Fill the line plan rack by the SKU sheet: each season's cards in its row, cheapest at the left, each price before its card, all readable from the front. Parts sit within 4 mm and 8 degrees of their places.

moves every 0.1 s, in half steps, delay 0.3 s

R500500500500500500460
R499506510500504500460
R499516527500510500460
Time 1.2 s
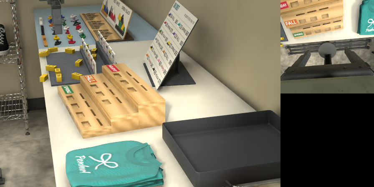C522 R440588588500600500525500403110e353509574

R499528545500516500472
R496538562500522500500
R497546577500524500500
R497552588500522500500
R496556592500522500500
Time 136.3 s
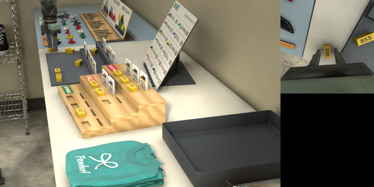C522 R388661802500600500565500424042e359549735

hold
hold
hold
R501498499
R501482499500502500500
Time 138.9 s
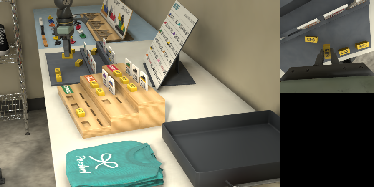C522 R422647720500600500494500400019e373517693

R541492401500524500500
R541494401497526500500
R539494400497526500500
R539492400500524500500
R541492398500524500500
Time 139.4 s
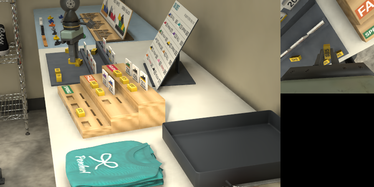C522 R434645692500600501470501405019e378516679

R542494400500526500500
R541494401500526500500
R539494400500524500500
R541494401499524499500
R542496400499526499500
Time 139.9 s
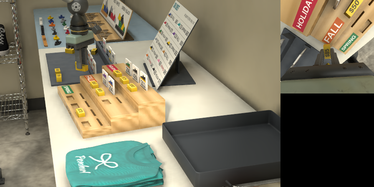C522 R445643664500600500447500415019e383519666

R542500400501526499500
R541502398500524500500
R539502400500524500500
R541504401499526499500
R539504403499526499500
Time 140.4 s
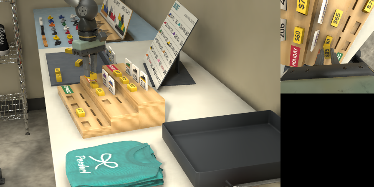C522 R457642636500600500428500431019e389526654

R537504408500524500500
R533506421500524500500
R526508434499524499500
R518508454499520499500
R512506470500514500500
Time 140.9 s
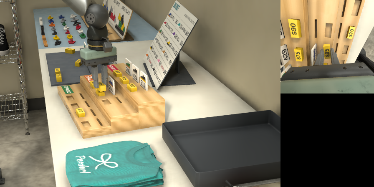C522 R467642611500600500415500448019e396540641

R507504484500508500500
hold
hold
hold
R501510501501500499500
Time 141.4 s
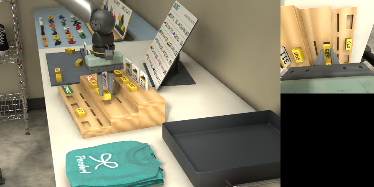C522 R473644597500600500406500465019e398550634

R503520500
R501522499
R500518500
R500514500
R500510500
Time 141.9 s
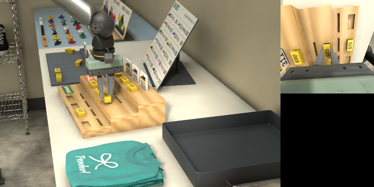C522 R473647597500600500406500465019e399551634

hold
R500502500
hold
hold
R500502500500500500523
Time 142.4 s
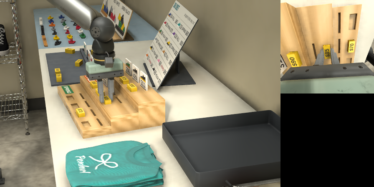C522 R473650597500600500406501465019e399553634

hold
hold
hold
R500494503
R499478504
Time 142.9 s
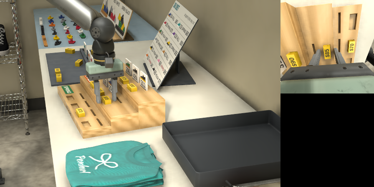C522 R473650597500600500406500465042e399553634

R498458511
R495444526500502500500
R493440543
R489448556500502500500
R487462567500504500485
